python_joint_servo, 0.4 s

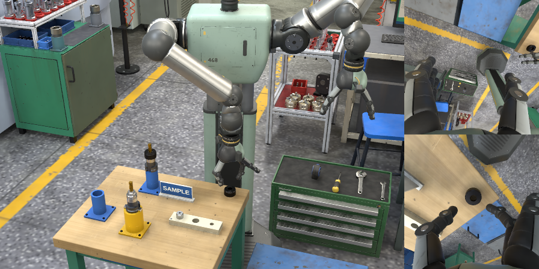R joints 105 -1 -125 103 -53 7 64, 433 26 70, 0 -1 -100, -60 80 -1, 55, tips 0 -37 144, 23 100 131, 0 36 146, -23 102 129. L joints -8 132 13 121 -68 36 -134, 413 397 334, 0 0 -100, 0 -100 0, 126, tips 0 76 145, 23 -74 147, 0 -74 147, -23 -74 147. Torso joints 804. Base. Camera 1929 85 1087, -87 -9 -49, -9 100 -2
right.servo_j([1.840, -0.014, -2.176, 1.796, -0.933, 0.131, 1.124])
right.gripper.move(0.055)
right.move_thumb(0.000, -0.037, 0.144)
right.move_index(0.023, 0.100, 0.131)
right.move_middle(0.000, 0.036, 0.146)
right.move_ring(-0.023, 0.102, 0.129)
left.servo_j([-0.139, 2.299, 0.235, 2.108, -1.184, 0.625, -2.336])
left.gripper.move(0.126)
left.move_thumb(0.000, 0.076, 0.145)
left.move_index(0.023, -0.074, 0.147)
left.move_middle(0.000, -0.074, 0.147)
left.move_ring(-0.023, -0.074, 0.147)
torso.move(0.804)
base.move(0.000, 0.000, 0.000)

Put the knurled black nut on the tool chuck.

right.servo_j([1.748, -0.041, -2.221, 1.747, -0.905, 0.064, 1.105])
right.gripper.move(0.047)
right.move_thumb(0.000, -0.035, 0.145)
right.move_index(0.023, 0.103, 0.129)
right.move_middle(0.000, 0.032, 0.146)
